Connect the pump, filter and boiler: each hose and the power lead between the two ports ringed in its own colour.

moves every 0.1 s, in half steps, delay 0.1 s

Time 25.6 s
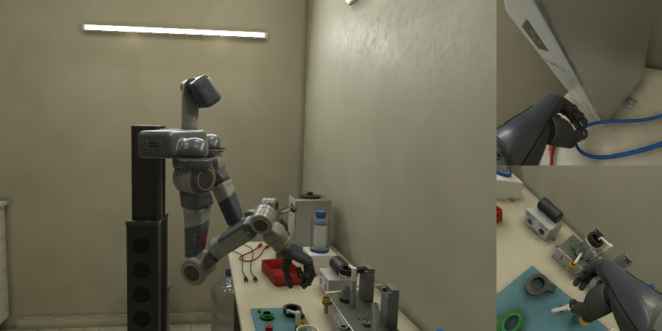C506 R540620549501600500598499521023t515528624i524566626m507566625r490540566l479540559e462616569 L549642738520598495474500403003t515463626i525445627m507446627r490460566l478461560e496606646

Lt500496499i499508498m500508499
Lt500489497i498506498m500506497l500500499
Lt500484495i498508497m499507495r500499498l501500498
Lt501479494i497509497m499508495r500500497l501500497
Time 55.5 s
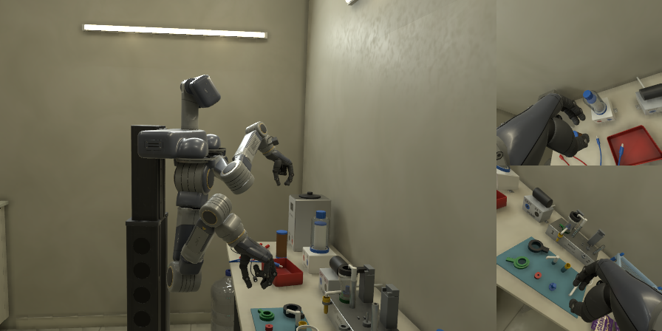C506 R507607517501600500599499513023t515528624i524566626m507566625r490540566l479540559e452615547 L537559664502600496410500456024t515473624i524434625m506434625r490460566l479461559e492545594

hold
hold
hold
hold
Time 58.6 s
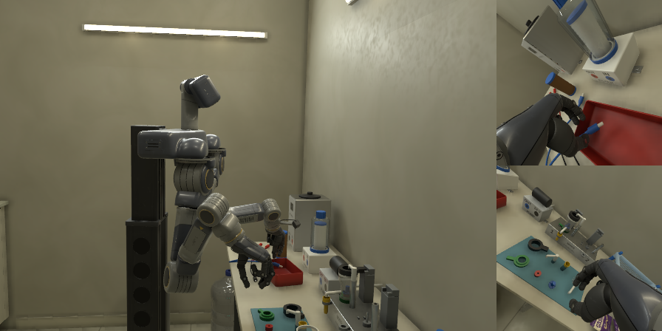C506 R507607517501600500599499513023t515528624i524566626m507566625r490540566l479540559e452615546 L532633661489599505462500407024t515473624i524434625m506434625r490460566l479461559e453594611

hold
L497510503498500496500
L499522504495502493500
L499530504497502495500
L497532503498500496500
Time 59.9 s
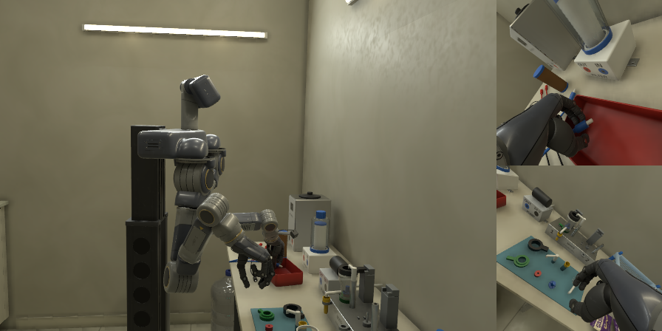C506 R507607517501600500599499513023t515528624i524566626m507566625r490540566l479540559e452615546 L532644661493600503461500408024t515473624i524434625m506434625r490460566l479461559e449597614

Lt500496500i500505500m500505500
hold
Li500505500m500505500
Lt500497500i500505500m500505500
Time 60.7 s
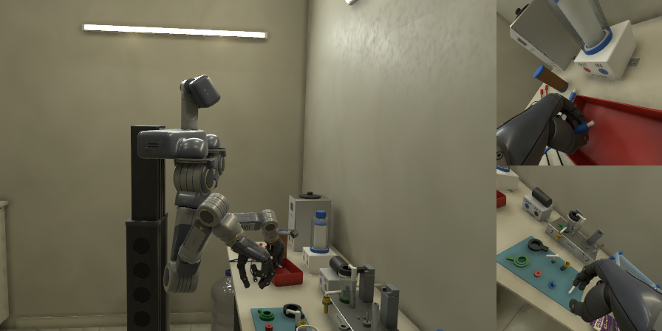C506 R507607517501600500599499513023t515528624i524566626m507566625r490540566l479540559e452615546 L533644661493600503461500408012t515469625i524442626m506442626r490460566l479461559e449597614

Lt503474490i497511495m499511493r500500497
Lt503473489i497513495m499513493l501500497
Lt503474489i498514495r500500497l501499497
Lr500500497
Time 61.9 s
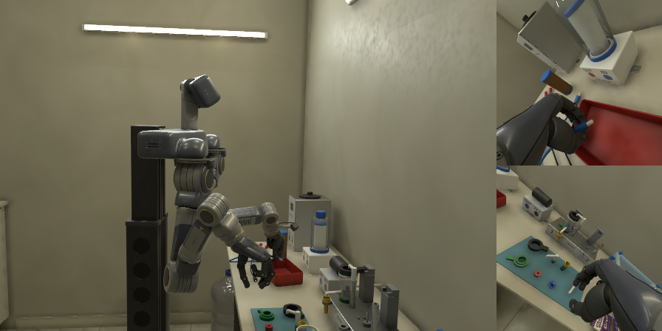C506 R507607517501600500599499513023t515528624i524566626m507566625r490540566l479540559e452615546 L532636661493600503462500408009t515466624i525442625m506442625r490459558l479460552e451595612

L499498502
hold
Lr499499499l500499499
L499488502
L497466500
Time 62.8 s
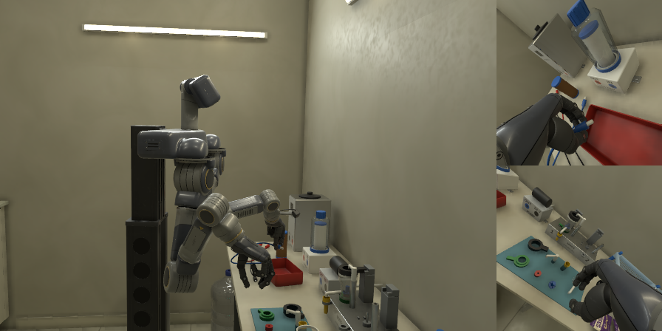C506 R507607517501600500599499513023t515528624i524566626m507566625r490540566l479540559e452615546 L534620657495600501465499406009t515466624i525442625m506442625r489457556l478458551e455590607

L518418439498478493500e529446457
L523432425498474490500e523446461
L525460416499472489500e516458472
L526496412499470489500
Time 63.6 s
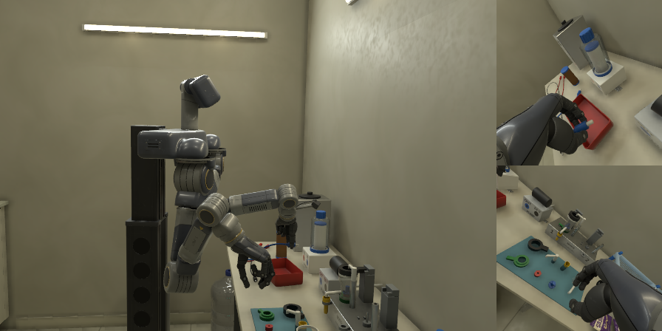C506 R507607517501600500599499513023t515528624i524566626m507566625r490540566l479540559e452615546 L545618624509600501503501400009t515466624i525442625m506442625r489457556l478458551e463580599

L527592463500486494500e529512509
L532584475498490496500
L536570483498494496500
L536556492
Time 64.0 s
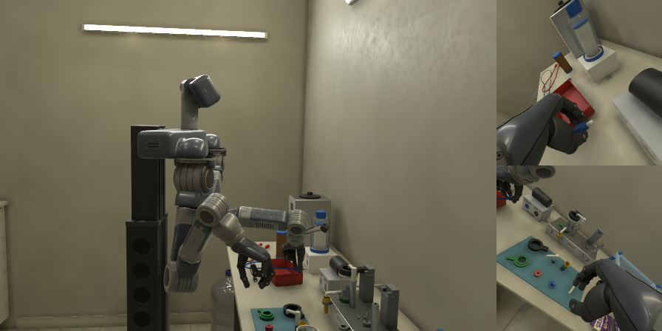C506 R507607517501600500599499513023t515528624i524566626m507566625r490540566l479540559e452615547 L553637618512599502511500401009t515466624i525442625m506442625r489457556l478458551e472583601

L534542497498498499500
L530526502
L523514504
L517506502
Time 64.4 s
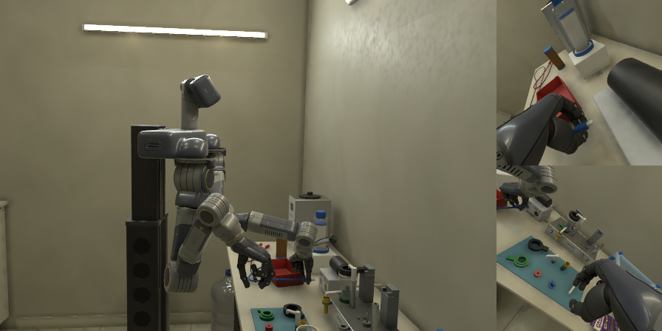C506 R507607517501600500599499513023t515528624i524566626m507566625r490540566l479540559e452615547 L559644618512599502512500401009t515466624i525442625m506442625r489457556l478458551e478583603

L510502501
hold
hold
hold
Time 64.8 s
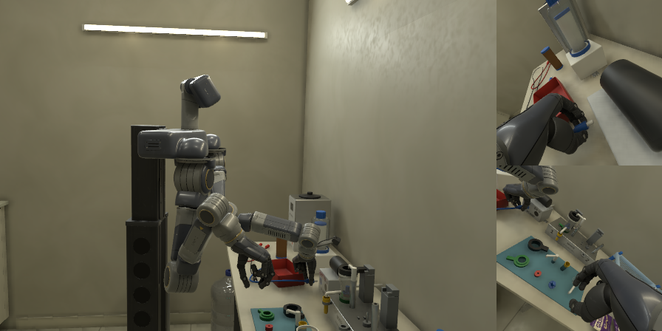C506 R507607517501600500599499513023t515528624i524566626m507566625r490540566l479540559e452615547 L561644618513599501512500401009t515466624i525442625m506442625r489457556l478458551e481583604

hold
hold
hold
L505498504500498497500
L512498505501496496500
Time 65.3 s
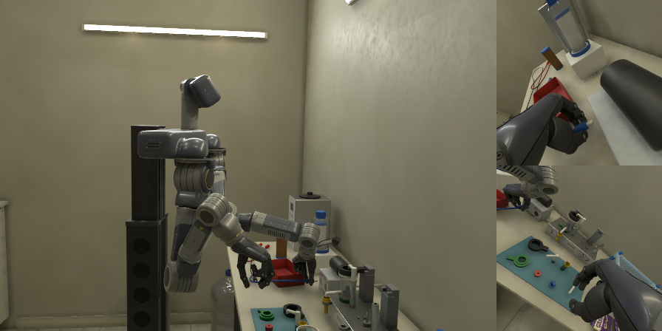C506 R507607517501600500599499513023t515528624i524566626m507566625r490540566l479540559e452615547 L561644618513599501512500401009t515466624i525442625m506442625r489457556l478458551e481583604

L513498503
L510498503t503475490i496514494m500512495
L507498504
L506498502
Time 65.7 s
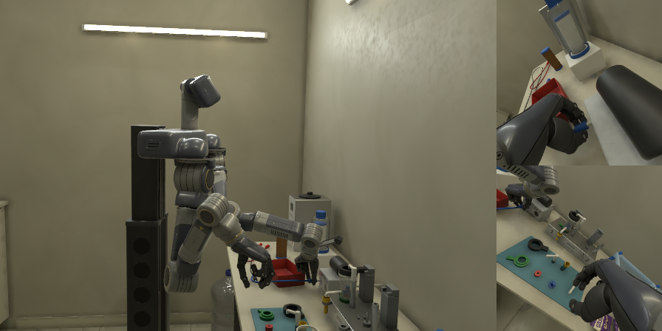C506 R507607517501600500599499513023t515528624i524566626m507566625r490540566l479540559e452615547 L564644618514599502514500401009t515466624i524442625m506442625r489457556l478458551e484583604

hold
L502500501
hold
hold
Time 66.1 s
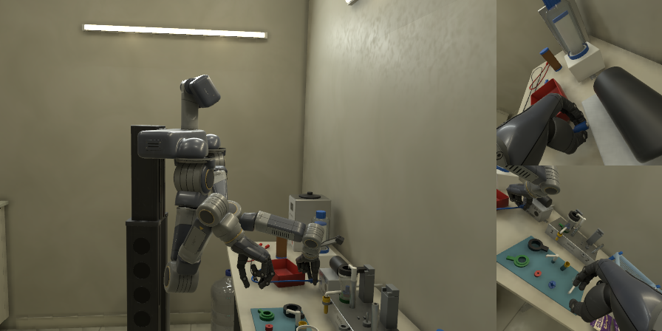C506 R507607517501600500599499513023t515528624i524566626m507566625r490540566l479540559e452615547 L565644618514599502514500401009t514466624i523442625m507442625r489457556l478458551e485582605

L502498501t504470486i498517493m498515492
L504498501t507457475i496524488m497522487l500500501
L507498501t508458474i496525487m497522487
L511496502t508465477i496520489m498517489
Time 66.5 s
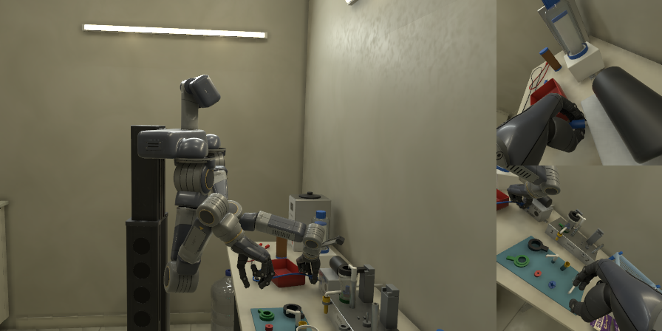C506 R507607517501600500599499513023t515528624i524566626m507566625r490540566l479540559e452615547 L566644618515599502514500401000t515453619i523450622m506449622r489457556l478458551e486582605

L510498501t506473484i496514493m498516492r500499500l501500500
L510498501t506473483i496515493m499516491
L504498501t507471482i496517492m499518491
L503498500498500499500t505474485i496515493m499516491
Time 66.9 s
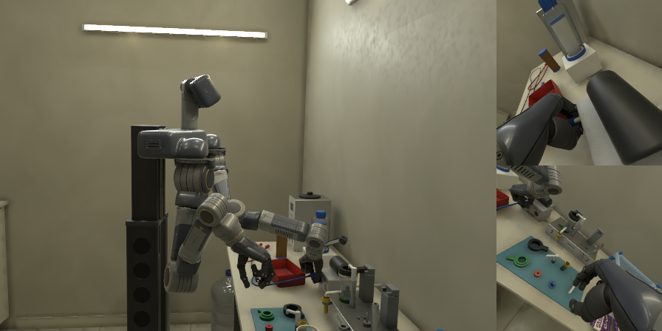C506 R507607517501600500599499513023t515528624i524566626m507566625r490540566l479540559e452615547 L568644618514599502514500401000t515452619i524451623m506450623r490457556l478458551e488581605

Lt506471481i495517491m499517490
Lt507468477i495521489m499518488
L500498503t507470480i496520489m499517489
L497498503t507467477i495522488m499519488
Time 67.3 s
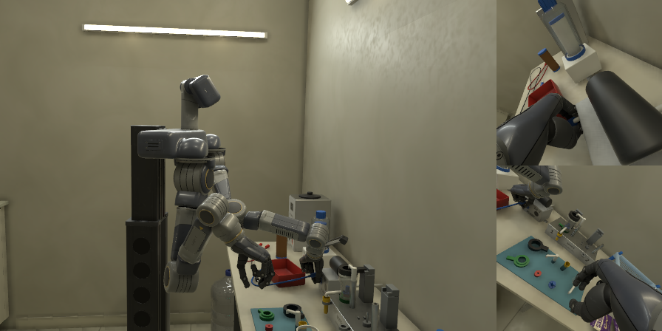C506 R507607517501600500599499513023t515528624i524566626m507566625r490540566l479540559e452615547 L568644618514599502514500401000t515451620i522450624m505451623r490457556l478458551e489581605

L490502502e492496493
L480504499499502502500i494522488
L471512496500502506500t506468479i494519490
L469520497501502508500t505474485i495516492m499514492r500500499l500500499
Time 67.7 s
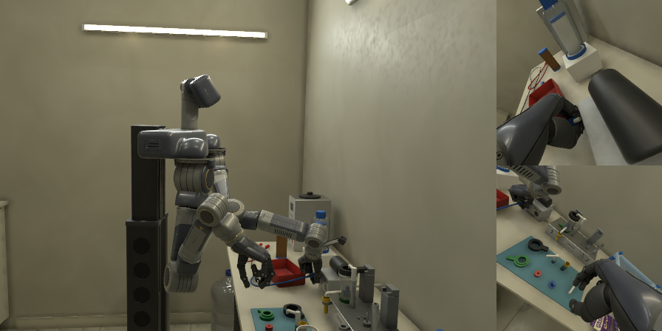C506 R507607517500600500599500513023t515528624i524566626m507566625r490540566l479540559e452615547 L566645617514599501514499401000t515451620i523451624m505452623r490457556l478458551e486581604

L474522496499502507500t504477487i495515493m499513493
L480522499499502504500t504476486
L489518501t504475486
L494512500i494516492
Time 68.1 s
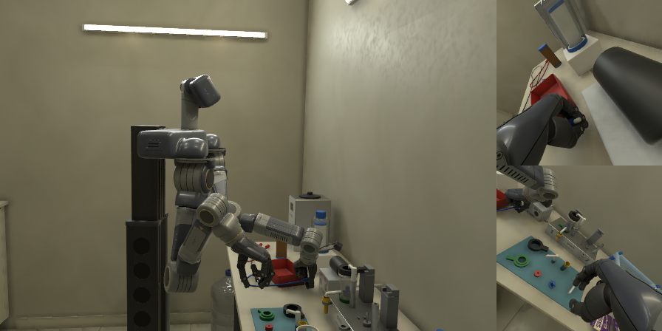C506 R507607517501600500599499513023t515528624i524566626m507566625r490540566l479540559e452615547 L561650617509600501512500401000t516452621i525451624m506452624r490457555l478458550e484583605

L497506500499500502500l501500501
Lm498514492
L500498503500500500500t503477487i495516492m498513492
Lt502484493i496512495m499509495l500500499
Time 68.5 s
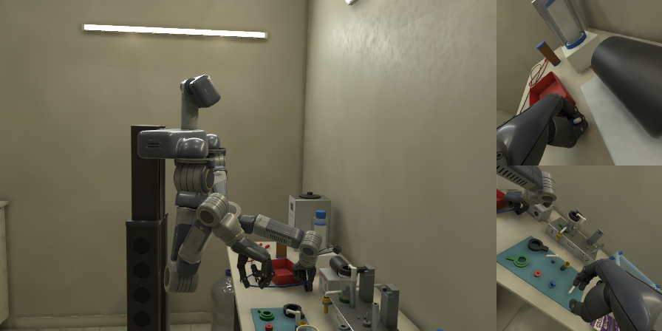C506 R507607517501600500599499513023t515528624i524566626m507566625r490540566l479540559e452615547 L560651616508600501512500401000t515452621i524450625m506452624r490457555l478458551e484583605

Lt502485493
hold
Lt502486494i499513495m499508496l500500501
Lt501494498i500506498m500503498
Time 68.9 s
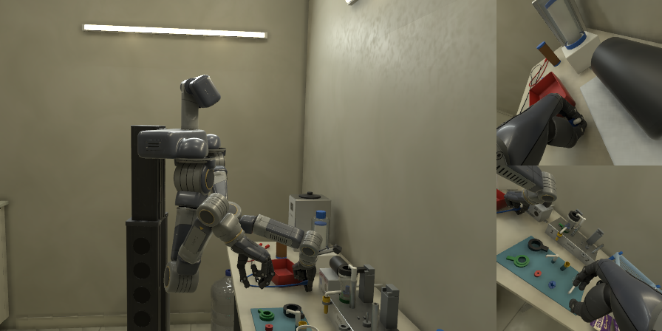C506 R507607517501600500599499513023t515528624i524566626m507566625r490540566l479540559e452615547 L561651616509600501512500401000t515453621i521448626m506452624r490457555l478458550e484583605

Lt500501500i500499500m500499500l500500501
Lt499502500i499498500m500498500l501500500
Lt499503500i499497500m500497500l500500499
Lt499505500i499497499m500496499
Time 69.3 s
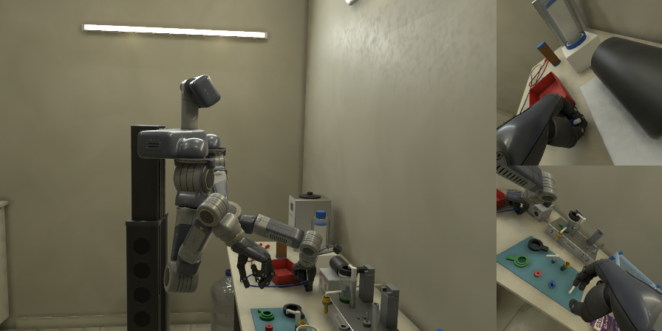C506 R507607517501600500599499513023t515528624i524566626m507566625r490540566l479540559e452615547 L561651616509600501512500401000t516454621i523446626m506450625r490457555l478458551e484583605

Lt499514502i500489500m500487500r500502504l501502502
Lt499515503i500488500m500485501r500501503l502503504
Lt499513503i501491500r500502507l501502504
Lr500501504l501501506
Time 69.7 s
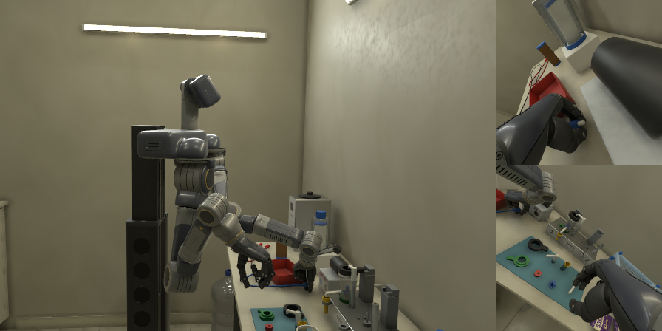C506 R507607517501600500599499513023t515528624i524566626m507566625r490540566l479540559e452615547 L561651616509600501512500401011t515465623i523437626m507440624r490458558l478460552e484583605

hold
Lt500502500i501500500r500500502
Lm500499501r500500502l500500502
Lr500500502l500500502
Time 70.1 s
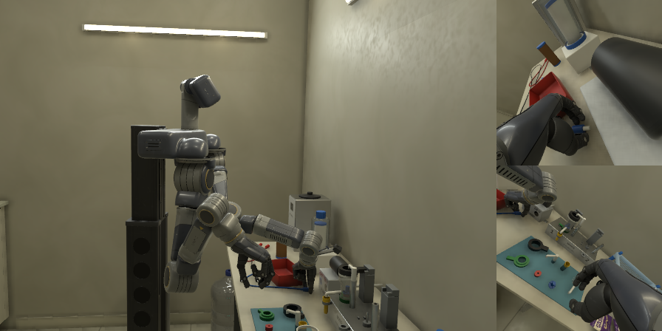C506 R507607517501600500599499513023t515528624i524566626m507566625r490540566l479540559e452615547 L561651616509600501512500401022t515471624i523434626m506435625r490459562l479461558e484583605

Lm500499500r500500502
L496500502m500499500r500500502
L492500501
L489500501
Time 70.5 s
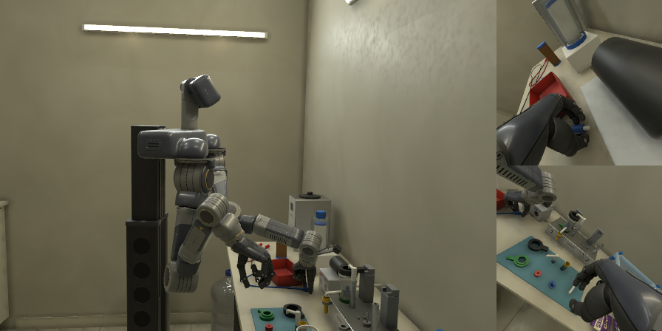C506 R507607517501600500599499513023t515528624i524566626m507566625r490540566l479540559e452615547 L560651616509600501512500401023t515472624i524434626m506434625r490459565l478461560e484583605

L486500501
L486500501
hold
L496500502
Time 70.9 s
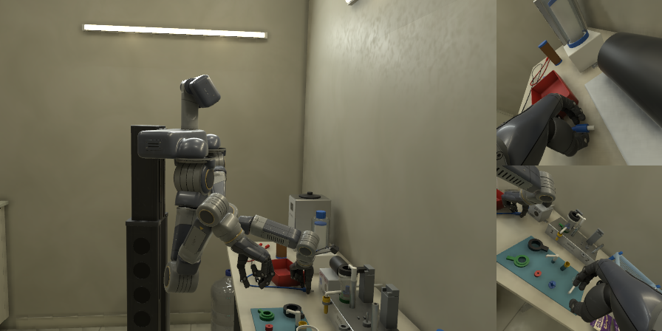C506 R507607517501600500599499513023t515528624i524566626m507566625r490540566l479540559e452615547 L558651616509600501512500401023t515472624i524434626m506434625r490459566l478461560e482584605

hold
hold
L496504499504516493500t500498500i500504500m500501501
L494508500506530487500t500495500i500506500m500504500
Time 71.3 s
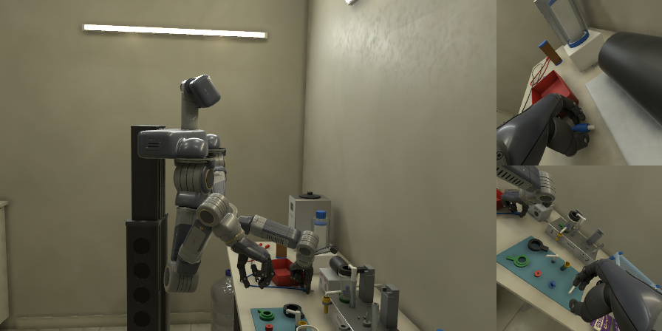C506 R507607517500600500599500513023t515528624i524566626m507566625r490540566l479540559e452615547 L558651616511599502508501400022t515472624i524434626m506435625r490459566l478461560e479586605

L494508500502534491500i500506500
L497508500500532497500i500506500m500504501e461518509
L499508502500520500500t499496500i500506500m500499501
Lt499501500i500506500
